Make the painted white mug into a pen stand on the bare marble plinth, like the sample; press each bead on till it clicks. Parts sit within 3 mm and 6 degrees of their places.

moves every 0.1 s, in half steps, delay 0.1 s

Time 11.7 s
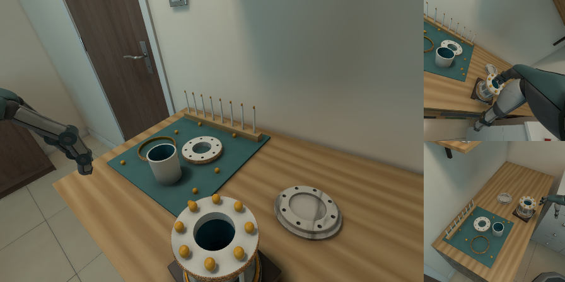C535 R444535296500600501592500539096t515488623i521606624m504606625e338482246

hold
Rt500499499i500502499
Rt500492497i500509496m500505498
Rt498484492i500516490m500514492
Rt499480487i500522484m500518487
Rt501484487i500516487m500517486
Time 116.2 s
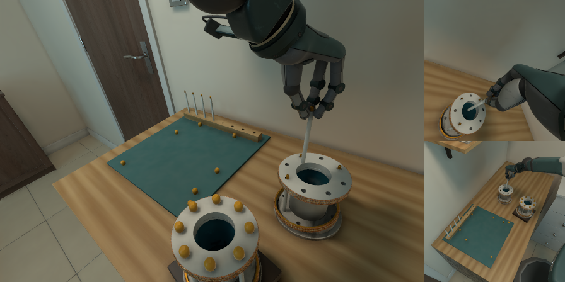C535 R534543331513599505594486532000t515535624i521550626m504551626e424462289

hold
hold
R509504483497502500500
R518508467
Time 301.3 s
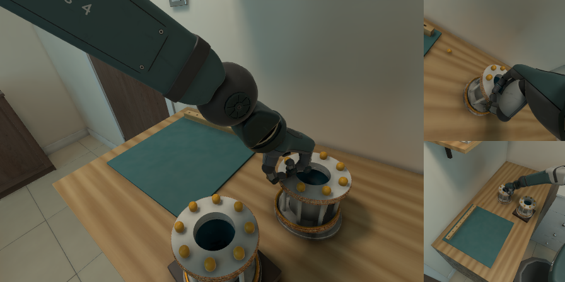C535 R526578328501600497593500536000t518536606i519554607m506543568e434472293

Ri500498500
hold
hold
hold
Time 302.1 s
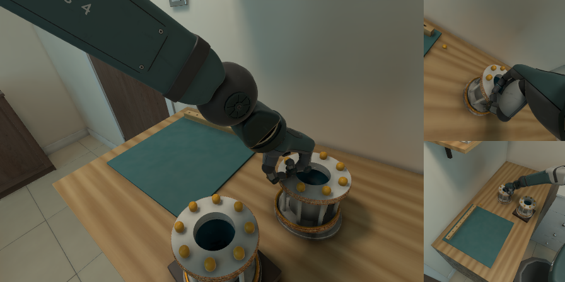C535 R526578328501600497593500536000t518536606i519553607m506543568e434472293

hold
hold
hold
hold
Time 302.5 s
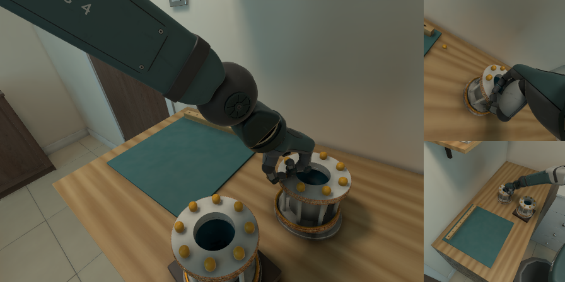C535 R526578328501600497593500536000t518536606i519553607m506543568e434472293

hold
hold
hold
hold
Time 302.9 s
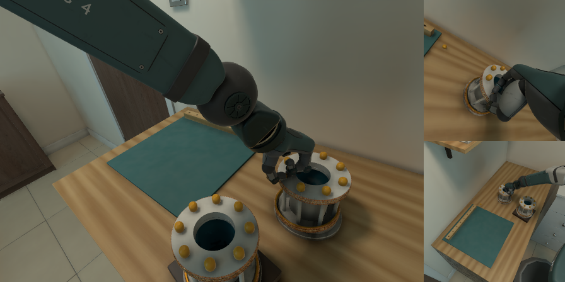C535 R526578328501600497593500536000t518536606i519553607m506543568e434472293

hold
hold
hold
hold
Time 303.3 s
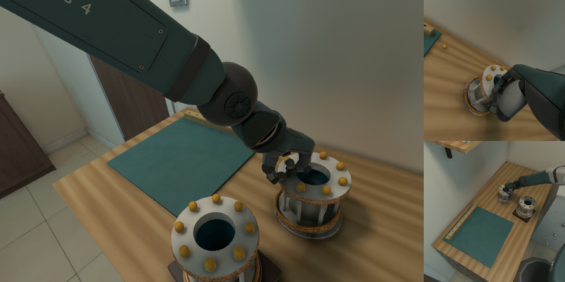C535 R526578328501600497593500536000t518536606i519553607m506543568e434472293

hold
hold
hold
hold
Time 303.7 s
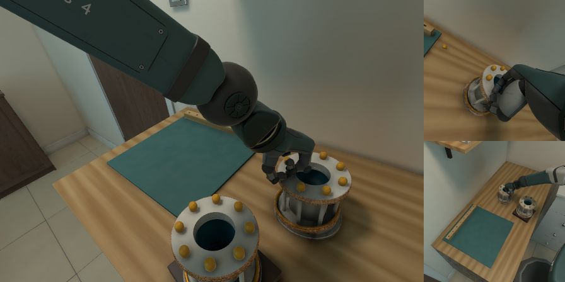C535 R526578328501600497593500536000t518536606i519553607m506543568e434472293

hold
hold
hold
hold
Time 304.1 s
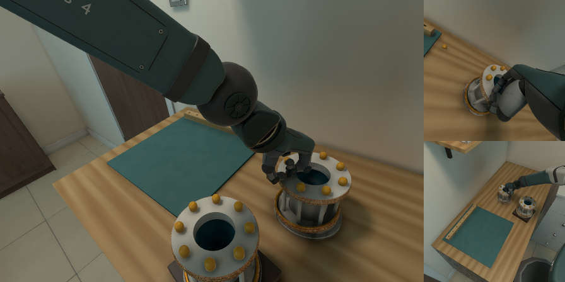C535 R526578328501600497593500536000t518536606i519553607m506543568e434472293

hold
hold
hold
hold
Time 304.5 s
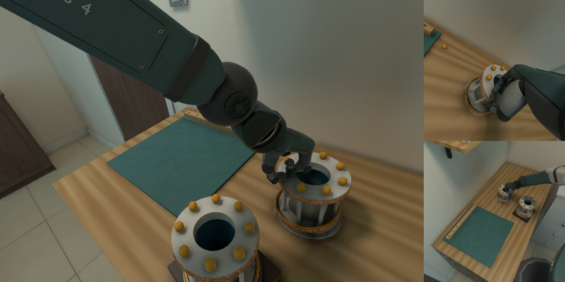C535 R526578328501600497593500536000t518536606i519553607m506543568e434472293

hold
hold
hold
hold
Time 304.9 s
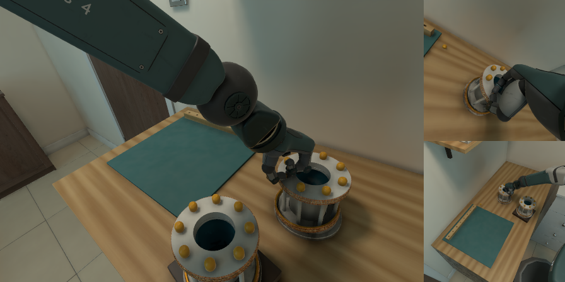C535 R526578328501600497593500536000t518536606i519553607m506543568e434472293

hold
hold
hold
Rt500501500i500498499
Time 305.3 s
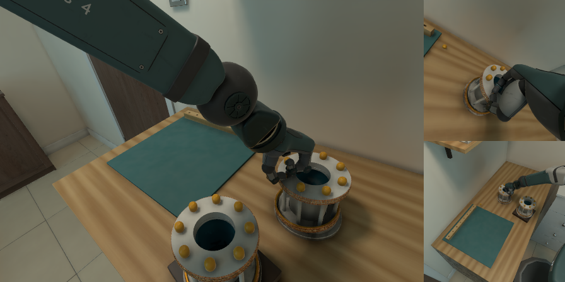C535 R526578328501600497593500536000t518536606i519553607m506543568e434472293

hold
hold
hold
hold
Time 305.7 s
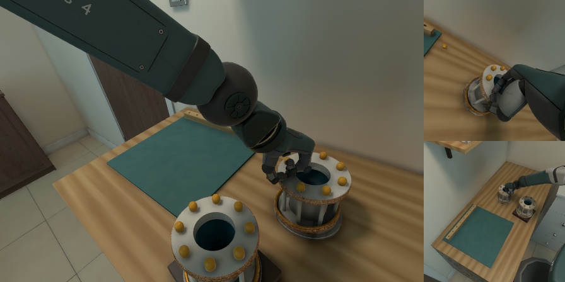C535 R526578328501600497593500536000t518535606i519553607m506543568e434472293

hold
hold
hold
hold
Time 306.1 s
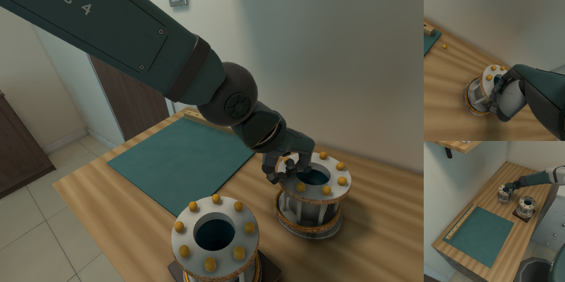C535 R526578328501600497593500536000t518535606i519553607m506543568e434472293

hold
hold
hold
hold
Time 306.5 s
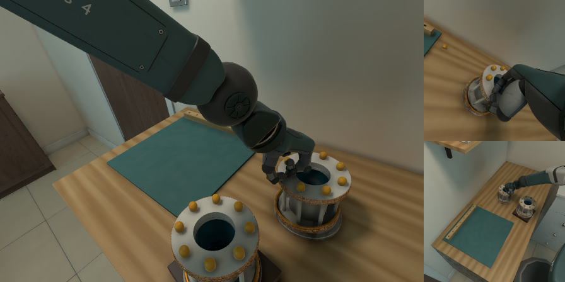C535 R526578328501600497593500536000t518535606i519553607m506543568e434472293

hold
hold
hold
hold
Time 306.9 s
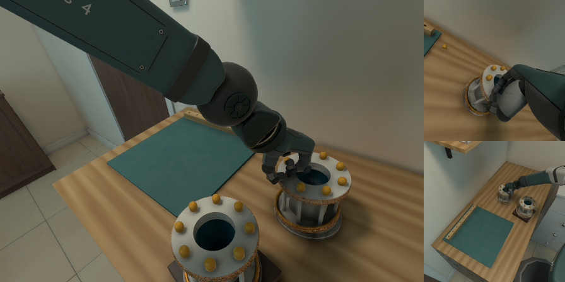C535 R526578328501600497593500536000t518535606i519553607m506543568e434472293

hold
hold
hold
hold
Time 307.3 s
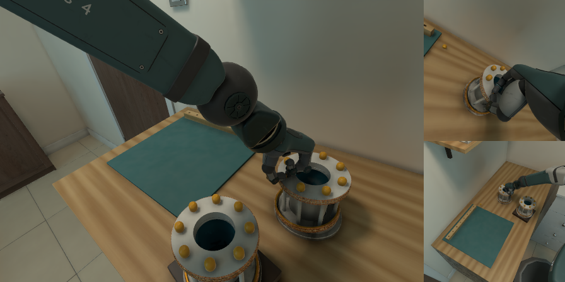C535 R526578328501600497593500536000t518535606i519553607m506543568e434472293

hold
hold
hold
hold
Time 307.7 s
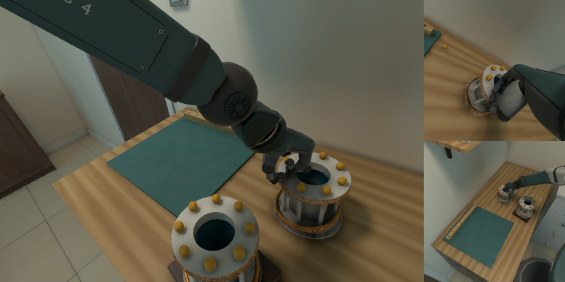C535 R526578328501600497593500536000t518535606i519553607m506543568e434472293

hold
hold
hold
hold
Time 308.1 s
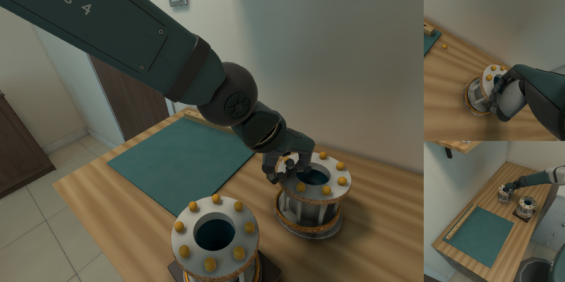C535 R526578328501600497593500536000t518535606i519553607m506543568e434472293

hold
hold
hold
hold
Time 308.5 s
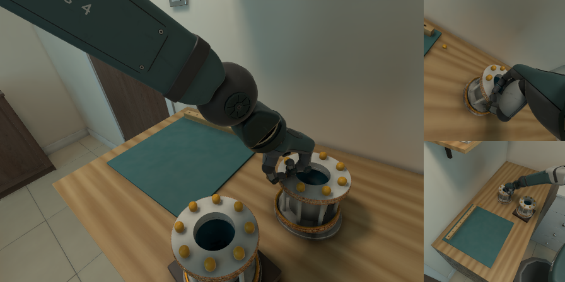C535 R526578328501600497593500536000t518535606i519553607m506543568e434472293

hold
hold
hold
hold
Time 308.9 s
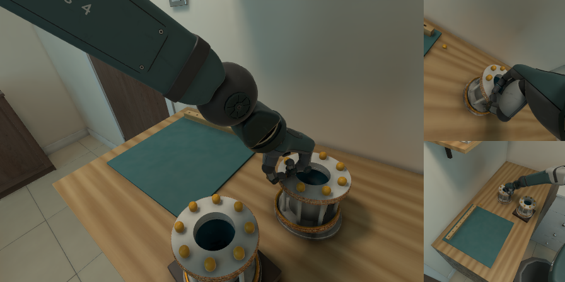C535 R526578328501600497593500536000t518535606i519553607m506543568e434472293

hold
hold
hold
hold
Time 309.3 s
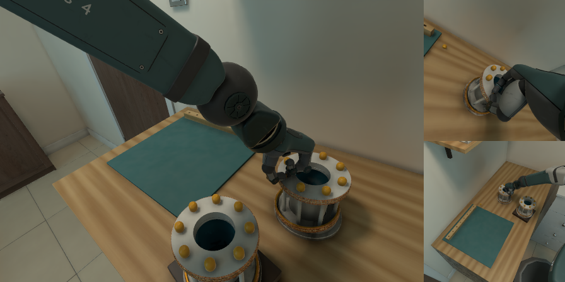C535 R526578328501600497593500536000t518535606i519553607m506543568e434472293

hold
Rt501502499
hold
hold
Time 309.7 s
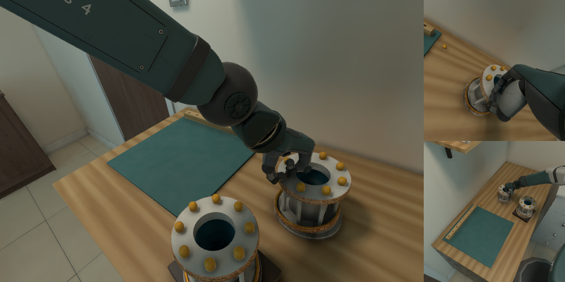C535 R526578328501600497593500536000t518536606i519553607m506543568e434472293

hold
hold
hold
hold
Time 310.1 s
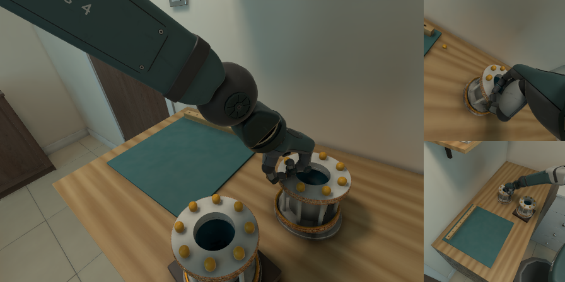C535 R526578328501600497593500536000t518536606i519553607m506543568e434472293

hold
hold
hold
hold
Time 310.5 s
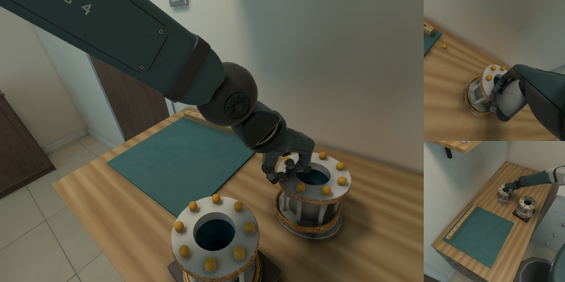C535 R526578328501600497593500536000t518536606i519553607m506543568e434472293

hold
hold
hold
hold
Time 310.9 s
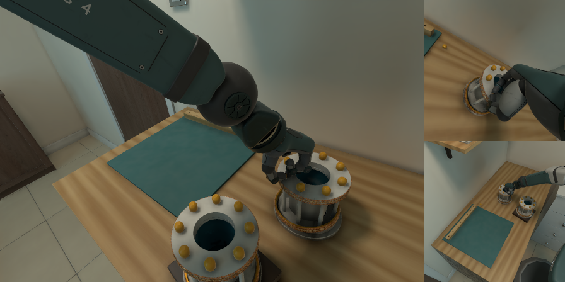C535 R526578328501600497593500536000t518536606i519553607m506543568e434472293

hold
hold
hold
hold
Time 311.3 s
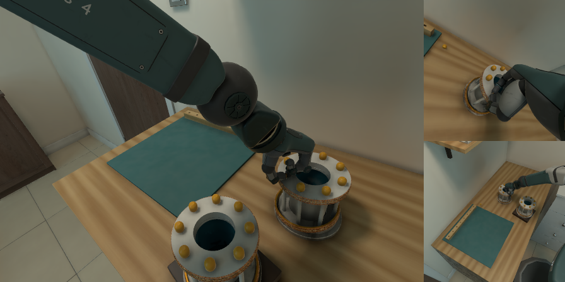C535 R526578328501600497593500536000t518536606i519553607m506543568e434472293

hold
hold
hold
hold
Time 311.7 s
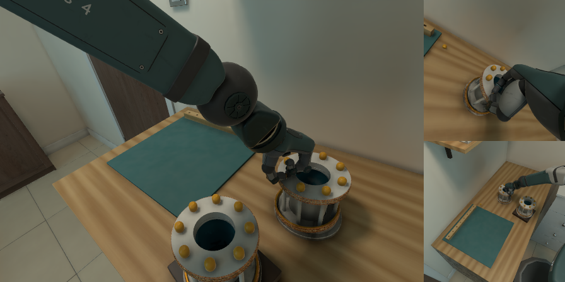C535 R526578328501600497593500536000t518536606i519553607m506543568e434472293

hold
hold
hold
hold
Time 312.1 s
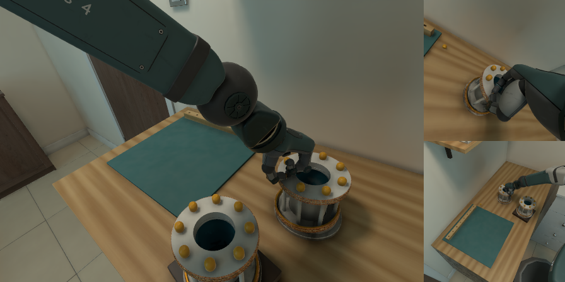C535 R526578328501600497593500536000t518536606i519553607m506543568e434472293

hold
hold
hold
hold
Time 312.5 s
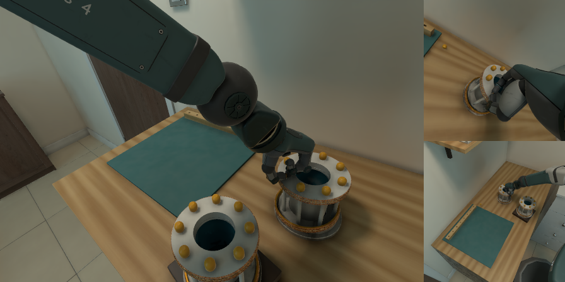C535 R526578328501600497593500536000t518536606i519553607m506543568e434472293

hold
hold
hold
hold
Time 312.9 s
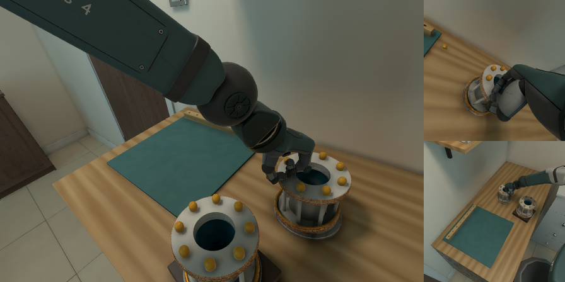C535 R526578328501600497593500536000t518536606i519553607m506543568e434472293

hold
hold
hold
hold
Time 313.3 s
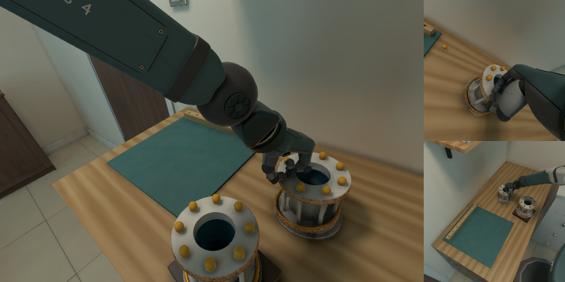C535 R526578328501600497593500536000t518536606i519553607m506543568e434472293

hold
hold
hold
hold
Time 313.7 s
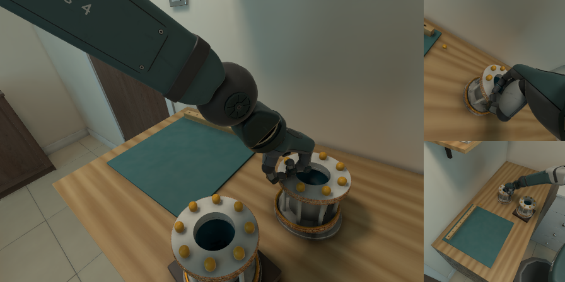C535 R526578328501600497593500536000t518536606i519553607m506543568e434472293

hold
hold
hold
hold
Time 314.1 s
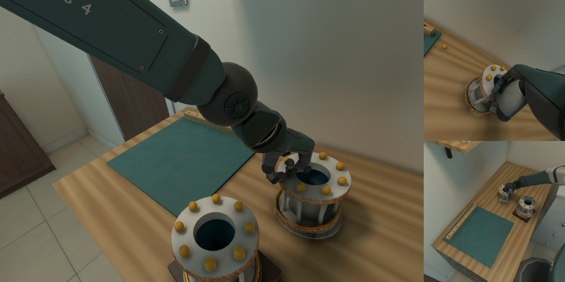C535 R526578328501600497593500536000t518536606i519553607m506543568e434472293

hold
hold
hold
hold
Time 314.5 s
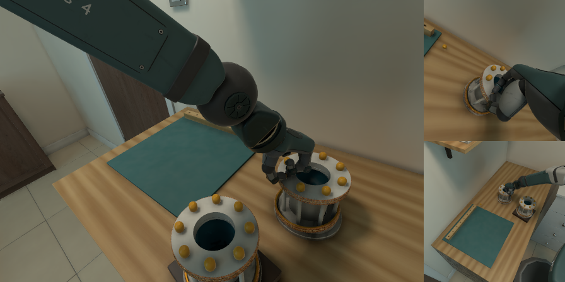C535 R526578328501600497593500536000t518536606i519553607m506543568e434472293

hold
hold
hold
hold
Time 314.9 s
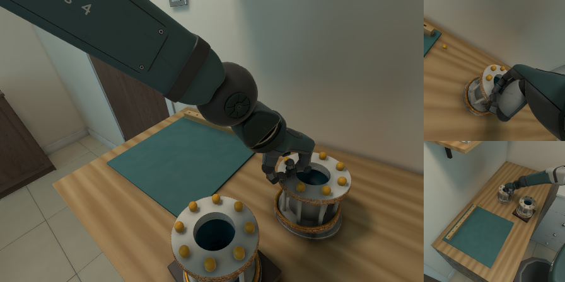C535 R526578328501600497593500536000t518536606i519553607m506543568e434472293

hold
hold
hold
hold
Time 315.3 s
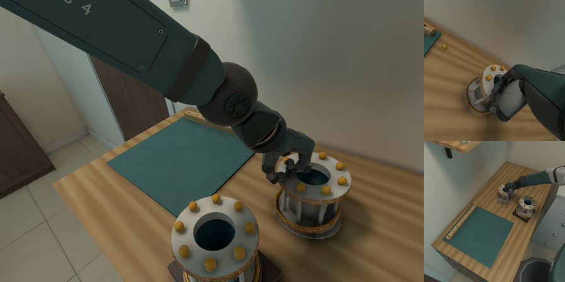C535 R526578328501600497593500536000t518536606i519553607m506543568e434472293

hold
hold
hold
hold
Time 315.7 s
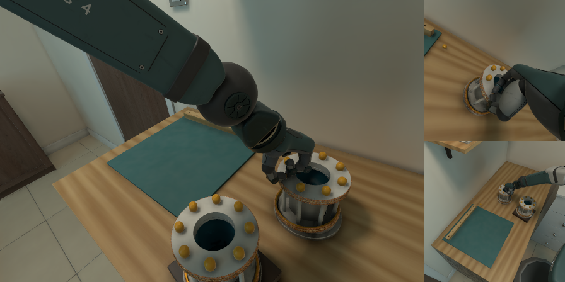C535 R526578328501600497593500536000t518536606i519553607m506543568e434472293

hold
hold
hold
hold
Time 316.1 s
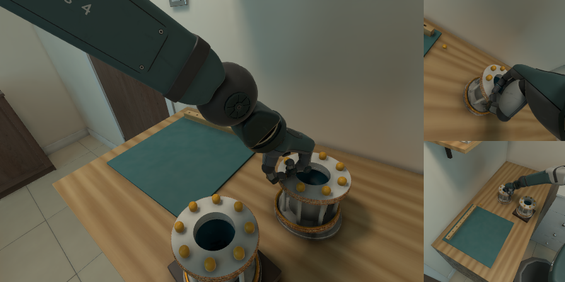C535 R526578328501600497593500536000t518536606i519553607m506543568e434472293

hold
hold
hold
hold
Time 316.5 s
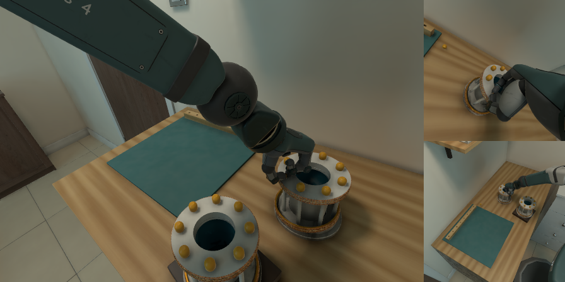C535 R526578328501600497593500536000t518536606i519553607m506543568e434472293

hold
hold
hold
hold
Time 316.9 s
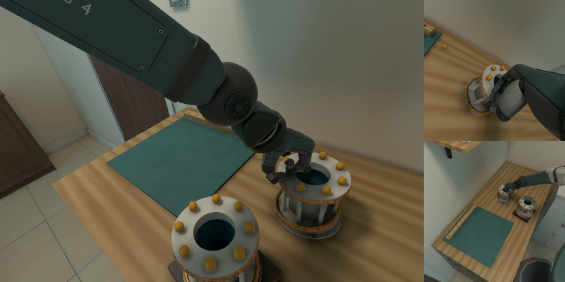C535 R526578328501600497593500536000t518536606i519553607m506543568e434472293

hold
hold
hold
hold
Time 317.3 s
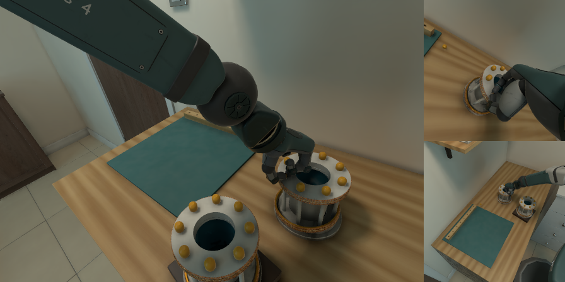C535 R526578328501600497593500536000t518536606i519553607m506543568e434472293

hold
hold
hold
hold
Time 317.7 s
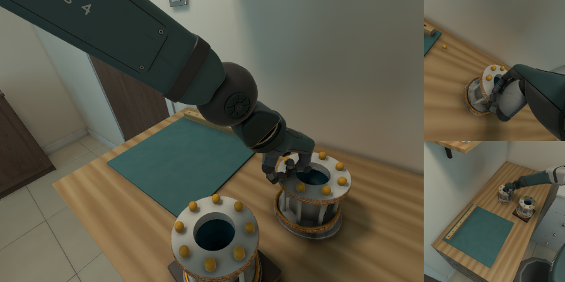C535 R526578328501600497593500536000t518536606i519553607m506543568e434472293

hold
hold
hold
hold
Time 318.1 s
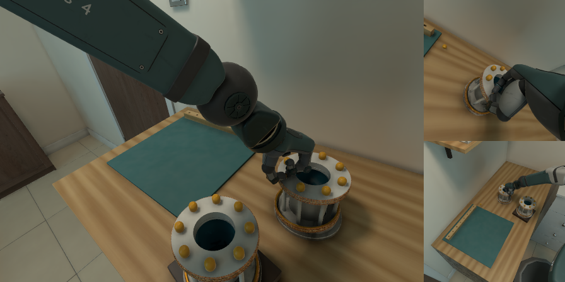C535 R526578328501600497593500536000t518536606i519553607m506543568e434472293

hold
hold
hold
hold
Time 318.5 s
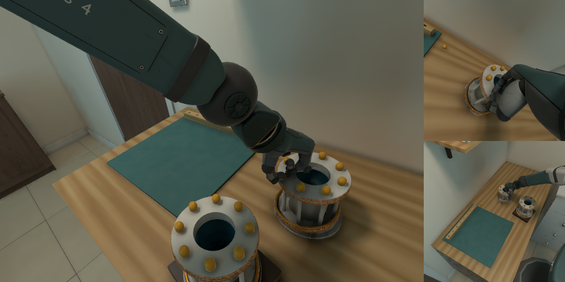C535 R526578328501600497593500536000t518536606i519553607m506543568e434472293

Rt499502500
hold
hold
hold
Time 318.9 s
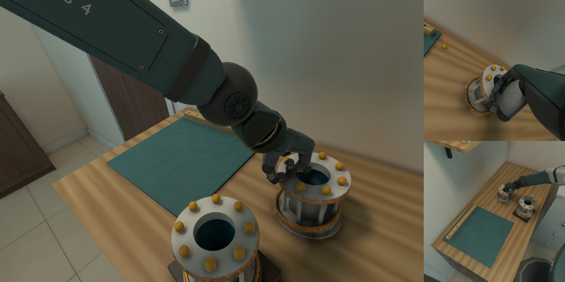C535 R526578328501600497593500536000t517536607i519553607m506543568e434472293

hold
hold
hold
hold
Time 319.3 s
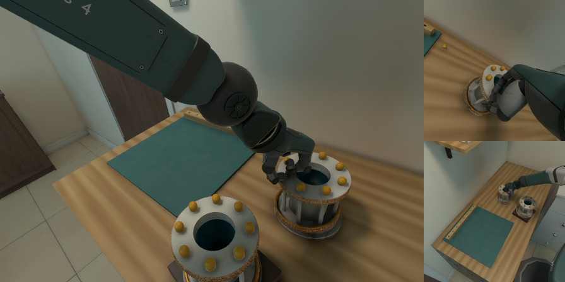C535 R526578328501600497593500536000t517536607i519553607m506543568e434472293

hold
hold
hold
hold
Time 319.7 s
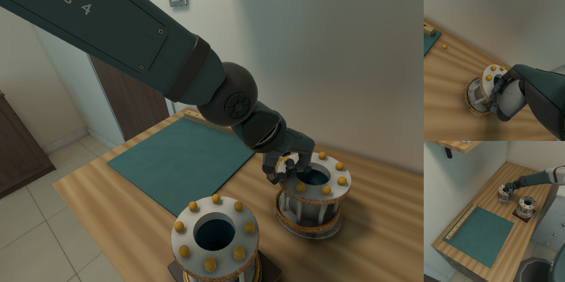C535 R526578328501600497593500536000t517536607i519553607m506543568e434472293

hold
hold
hold
hold
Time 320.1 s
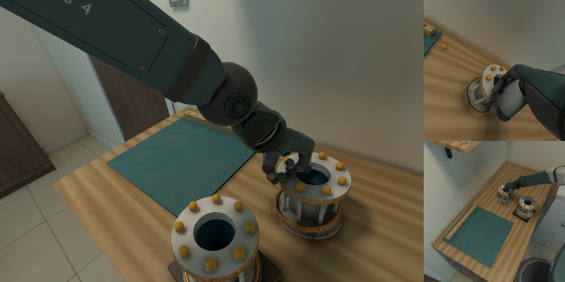C535 R526578328501600497593500536000t517536607i519553607m506543568e434472293

hold
hold
hold
hold
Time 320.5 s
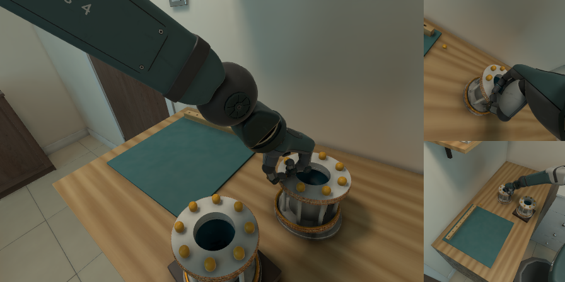C535 R526578328501600497593500536000t517536607i519553607m506543568e434472293

hold
hold
hold
hold
